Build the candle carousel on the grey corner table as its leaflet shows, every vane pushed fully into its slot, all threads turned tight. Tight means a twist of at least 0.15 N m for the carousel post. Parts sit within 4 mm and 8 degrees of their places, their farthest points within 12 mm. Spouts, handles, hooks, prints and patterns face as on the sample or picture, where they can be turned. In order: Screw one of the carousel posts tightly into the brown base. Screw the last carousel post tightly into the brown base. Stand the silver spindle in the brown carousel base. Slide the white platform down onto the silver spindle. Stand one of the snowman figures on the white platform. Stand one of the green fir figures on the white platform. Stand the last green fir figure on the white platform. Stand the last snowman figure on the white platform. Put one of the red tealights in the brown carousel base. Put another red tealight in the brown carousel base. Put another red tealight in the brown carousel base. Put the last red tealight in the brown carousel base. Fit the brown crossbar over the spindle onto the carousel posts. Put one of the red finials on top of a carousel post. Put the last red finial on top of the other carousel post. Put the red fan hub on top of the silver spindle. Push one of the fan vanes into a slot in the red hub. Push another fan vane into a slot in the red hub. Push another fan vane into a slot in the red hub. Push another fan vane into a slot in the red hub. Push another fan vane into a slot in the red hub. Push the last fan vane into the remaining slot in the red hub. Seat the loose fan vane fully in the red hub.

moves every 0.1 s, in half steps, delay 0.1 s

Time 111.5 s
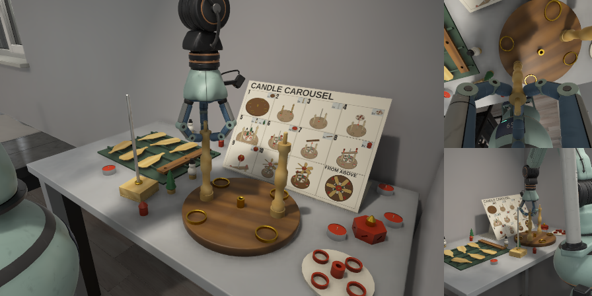C524 R492556391500600500491500400021t500481632i516509632m485510632e444428361

R500500502500610500500
R502500502500602500500
R502500500500566500500
hold
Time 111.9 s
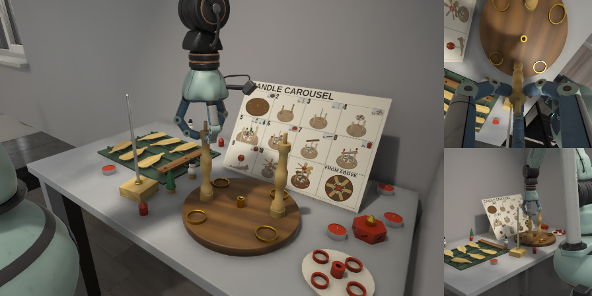C524 R492556391500600501430500429021t500481632i516509632m485510632e444428361

hold
hold
Rt500502499i497498498m504497498
R502500500500490500500t500501500i499500500m501500500
R500500500500450500500t500498500i502501500m498501500
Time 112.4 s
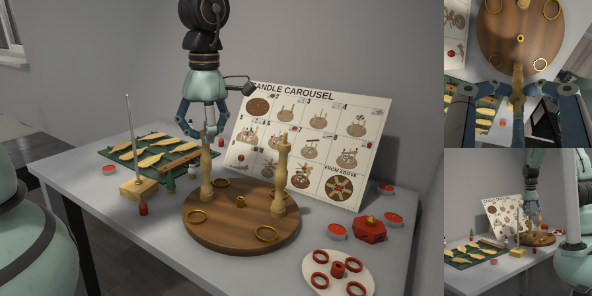C524 R492556391500600501431501428022t500481632i516509632m484510633e444428361

R500500500500408500500t500495500i504502500m497502500
R500500500500386500500t500495500m497502500
R500500500500382500500t500497500m498502500
R500500500500382500500i502501500m497501500
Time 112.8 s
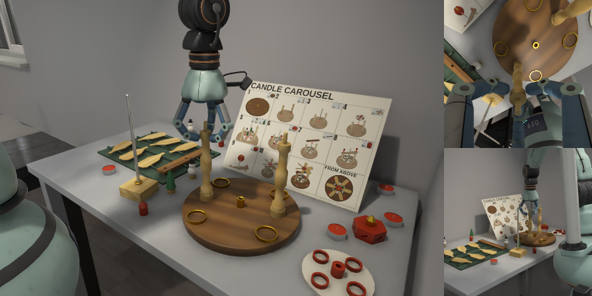C524 R492556391500600501501501400030t500476632i520511632m481512633e443428361

R500500498500380500500
R500500498500382500500t500499501i501501501
R500500500500382500500i501501501m499500500
R500502500500380500500
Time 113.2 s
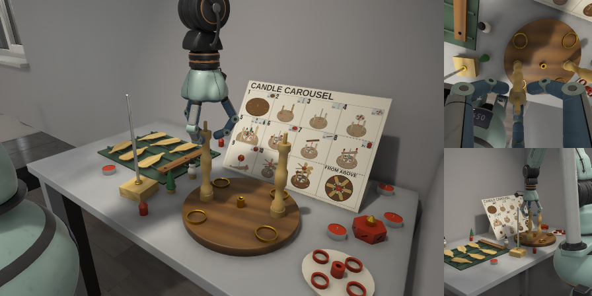C524 R492555391500600501579500438033t500475633i521512632m479512633e443428361

R500502500500382500500
R500500500500380500500
R500498500500380500500
R500500500500380500500
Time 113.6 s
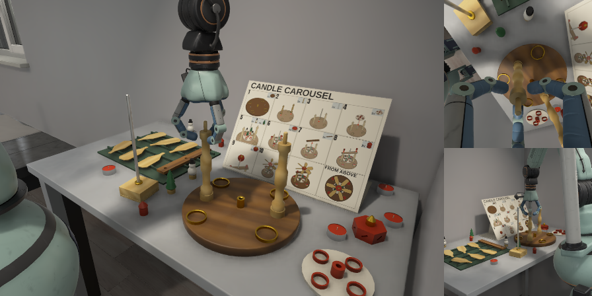C524 R492556391500600501597500523034t500475633i521512633m479512633e443428361

R500500500500382500500
R500500500500384500500
R500500500500382500500
R500500500498380500500
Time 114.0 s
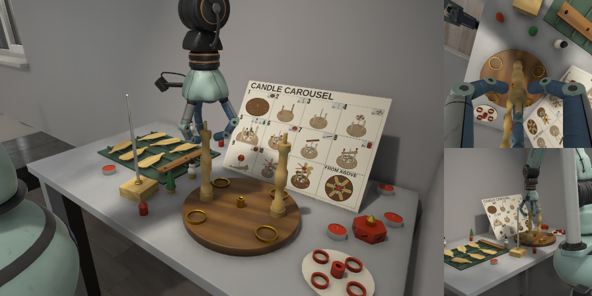C524 R492556391500600501544499590034t500475633i521512633m479512633e444428361

R500500500498380500500
R500500500500382500500
R500500500500380500500
R500500500500382500500
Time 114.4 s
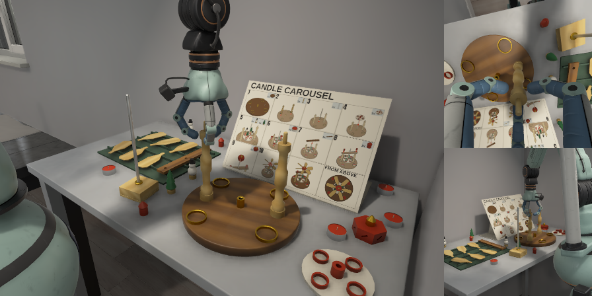C524 R492556391500600500458500591034t500475633i521512633m479512633e444428361

R500500500500380500500
R500500500500382500500
R500500500500380500500
R500500500500382500500
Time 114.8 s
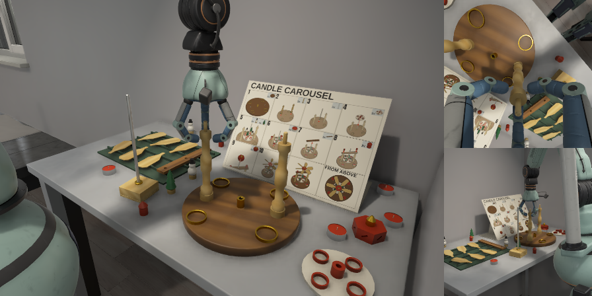C524 R492556391500600500403500523034t500475633i521512633m479512633e444428361

R500500500500390500500
R500500500500430500500
R500500500500474500500
hold
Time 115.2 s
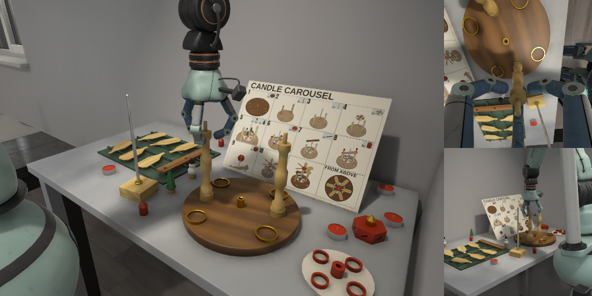C524 R492556391500600500405500470034t500475633i521512633m479512633e444428361

hold
Rt500506500i496497500m504497500
hold
Ri496497500m504497500
R500500500500506500500t500504500i495497500m505498500
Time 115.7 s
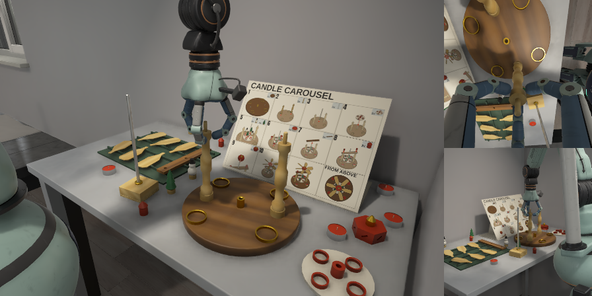C524 R492556391500600500404500471025t500480633i518510633m482510633e444428361

R500500500500546500500t500498500i495498500m501500500
R500500500500588500500t500499499i499500499m501499499
R500502500500606500500t500502498i497499497m504497497
R500500500500610500500t500505497i494497495m507495495
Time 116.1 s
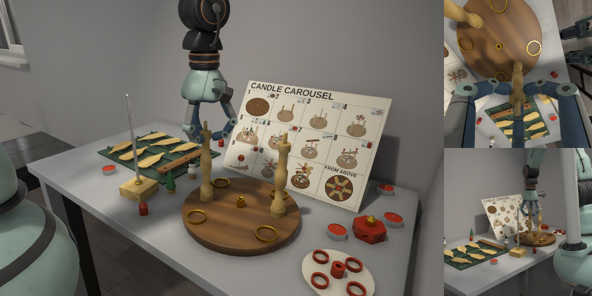C524 R492556391500600500403500525023t500480632i516509633m483511633e444428361

R500500500500608500500t500506497i492496495m509494494
R500500500500612500500
R500500500500612500500
R502500500500610500500
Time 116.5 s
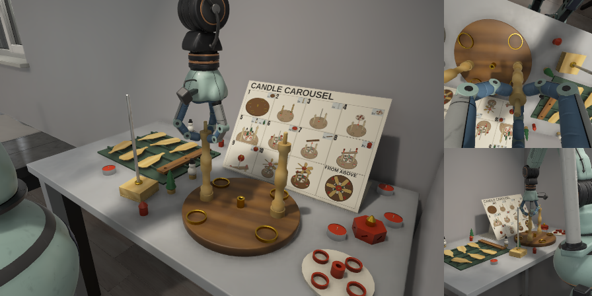C524 R492556391500600500452500588021t500481632i516508632m484510632e444428361

R502500500500610500500
R500500500500612500500
R500500498500612500500
R502500498500610500500
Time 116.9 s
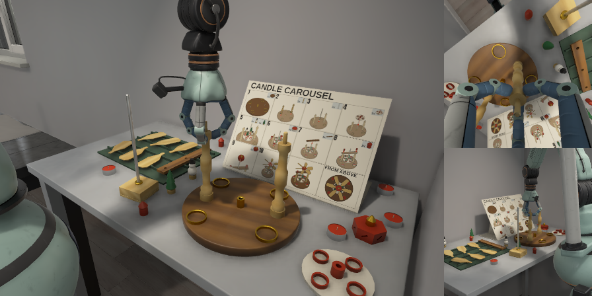C524 R492556391500600500533500595021t500482632i516508632m484510632e444429361

R500500498500610500500
R500500498502610500500
R500500498502608500500
R500500498500610500500
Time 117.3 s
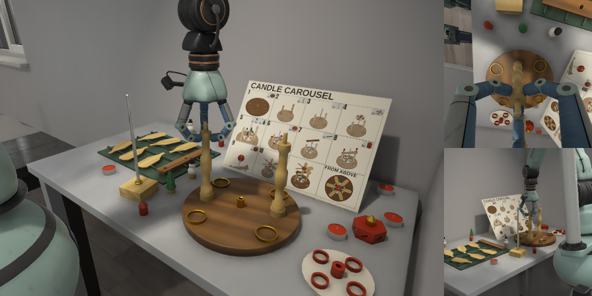C524 R492556392500600501592499540021t500482632i516508632m485510632e444429361

R500500498500610500500
R500500498500608500500
R500500498500610500500i491498496m507494496
R500500498500612500500
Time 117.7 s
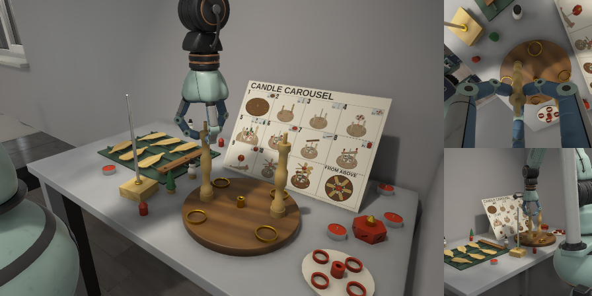C524 R492556392500600500592500460021t500481632i516508632m485510632e444429361

R498500498500610500500
R498500498500610500500
R498500498500612500500
R498500500500612500500
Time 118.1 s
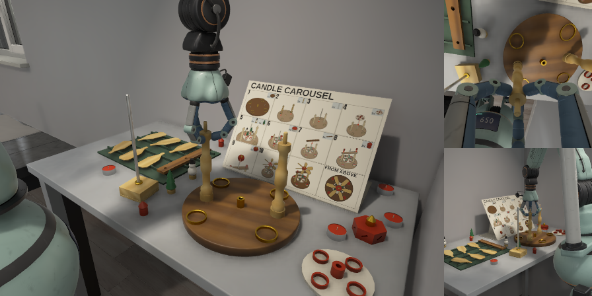C524 R492556391500600500532500405021t500481632i516508632m484510633e444429361

R498500500500608500500
R500500500500610500500
R500500500500610498500
R498500500500602498500
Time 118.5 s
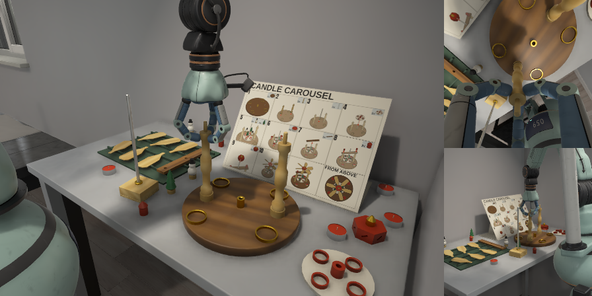C524 R492556391500600500451500413021t500481632i515508632m484510633e444429361

R498500500500564500500
R500500500
Rt500503498i493499496m506495496
Ri494500497m505496496
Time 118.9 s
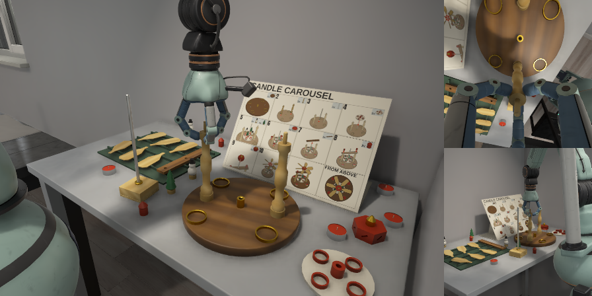C524 R492556391500600500429500430021t500481632i515508632m484510633e444429361

Rt500502499i496500498m504497498
Rt500501499i498500499m502499499
R500500500500492500500t500499500i501500500m499500500
R500500500500450500500t500497500i503501500m498501500
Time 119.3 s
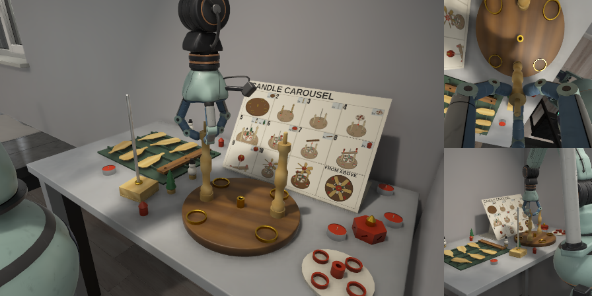C524 R492556391500600500431500428023t500480632i516509632m483510633e444429361

R500500500500406500500t500495500i504502500m496502500
R500500500500386500500t500494501i506503500m495503500
R500500500500384500500t500497501i504503500m497502500
R500500500500380500500i502502500
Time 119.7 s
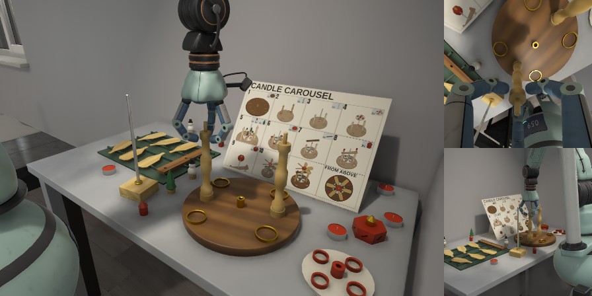C524 R492556391500600500501500400034t500475633i521511632m479512633e444429361

R500500500500380500500
R500500500500382500500
R500500500500382500500
R500500500500382500500
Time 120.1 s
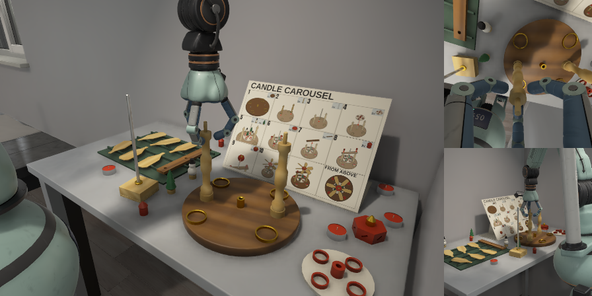C524 R492556391501600500579500438034t500475633i521512632m479513633e444428361

R500500500500380500500
R500500500500382500500
R500500500500382500500
R500500500500382500500
